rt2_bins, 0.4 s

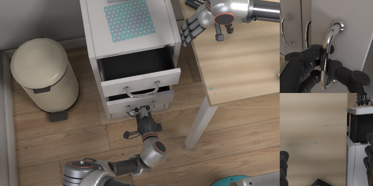R 600 96 430, 0 0 -100, 0 100 0, 126, tips 0 -75 145, 23 74 147, 0 74 147, -23 74 147. L 525 317 39, 88 1 -47, 47 1 88, 0, tips 0 -1 139, 23 3 142, 0 -10 147, -23 2 142. Camera 65 407 1396, 36 -6 -93, -19 -98 -1

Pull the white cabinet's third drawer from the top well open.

0 128 127 128 128 128 128 0 128 128 128 128 128 128 128 128 128 128 128 128 60 126 128 128 128 128 255 128 129 129 128 127 129 128 129 128 128 127 129
